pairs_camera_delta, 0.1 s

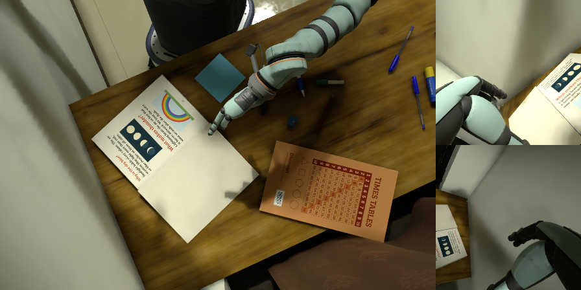R -234 -283 602, 0 12 99, -35 93 -11, 81, tips 13 -10 103, 18 89 104, 3 90 105. L 17 -57 943, -28 37 89, 67 -59 46, 60, tips 13 10 103, 13 -87 104, 5 -37 62. Camera 1087, 0 -12 -99

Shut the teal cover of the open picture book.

R: position x=+0 y=+0 z=+0 | L: position x=-2 y=+5 z=+17 rotation rx=+0.1 ry=+0.0 rz=+0.0 grip=-14 thumb thumb_x=+0 thumb_y=-11 thumb_z=-2 index index_x=+0 index_y=+12 index_z=-7 middle middle_x=+0 middle_y=+0 middle_z=+0
